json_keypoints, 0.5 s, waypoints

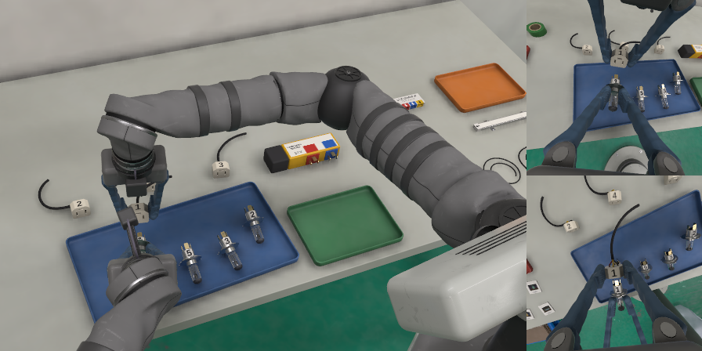R 614 -212 135, 10 -12 -99, -75 -66 0, 34. L 559 -149 115, 48 -56 -67, -76 -65 0, 15. Camera 114 359 1056, 29 -61 -74, -86 -50 8
{"right": {"points": [601.2, -198.3, 254.0, 633.9, -194.4, 135.5, 593.4, -229.9, 135.4]}, "left": {"points": [500.9, -81.7, 195.9, 545.8, -159.9, 114.9, 572.1, -137.3, 114.9]}}

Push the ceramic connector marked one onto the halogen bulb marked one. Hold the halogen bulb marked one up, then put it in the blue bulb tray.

{"right": {"points": [595.0, -191.0, 232.2, 613.6, -196.1, 113.3, 598.7, -209.4, 113.2]}, "left": {"points": [500.6, -81.0, 195.4, 551.4, -155.0, 115.0, 566.8, -141.7, 115.1]}}
